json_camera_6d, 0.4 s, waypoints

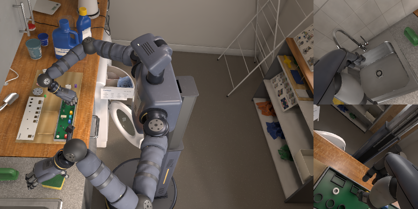R -489 -5 1717, -6 65 75, 100 2 7, 9, tips 14 30 124, 15 64 125, 6 44 74, -10 40 65, -22 39 59. L -384 260 1074, -13 64 76, 98 -5 21, 96, tips 15 12 123, 21 -106 124, 4 -106 125, -13 -107 122, -28 -104 102. Base. Camera 1431, 13 -64 -76
{"right": {"position": [-0.489, -0.005, 1.717], "rotation": [-0.028, -0.755, 0.655, 0.997, 0.021, 0.068], "gripper": 0.009, "thumb": [0.014, 0.030, 0.124], "index": [0.015, 0.064, 0.125], "middle": [0.006, 0.044, 0.074], "ring": [-0.010, 0.040, 0.065], "little": [-0.022, 0.039, 0.059]}, "left": {"position": [-0.384, 0.260, 1.074], "rotation": [-0.168, -0.767, 0.619, 0.977, -0.047, 0.206], "gripper": 0.096, "thumb": [0.015, 0.012, 0.123], "index": [0.021, -0.106, 0.124], "middle": [0.004, -0.106, 0.125], "ring": [-0.013, -0.107, 0.122], "little": [-0.028, -0.104, 0.102]}, "base": [0.000, 0.000, 0.000]}

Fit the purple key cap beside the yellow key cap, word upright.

{"right": {"position": [-0.496, -0.126, 1.817], "rotation": [-0.032, -0.763, 0.645, 0.993, 0.052, 0.110], "gripper": 0.010, "thumb": [0.015, 0.030, 0.124], "index": [0.016, 0.063, 0.125], "middle": [0.006, 0.044, 0.073], "ring": [-0.010, 0.040, 0.065], "little": [-0.021, 0.039, 0.059]}, "left": {"position": [-0.384, 0.259, 1.074], "rotation": [-0.168, -0.767, 0.620, 0.977, -0.047, 0.206], "gripper": 0.096, "thumb": [0.015, 0.012, 0.123], "index": [0.021, -0.106, 0.124], "middle": [0.004, -0.106, 0.125], "ring": [-0.013, -0.107, 0.122], "little": [-0.028, -0.104, 0.102]}, "base": [0.000, 0.000, 0.000]}
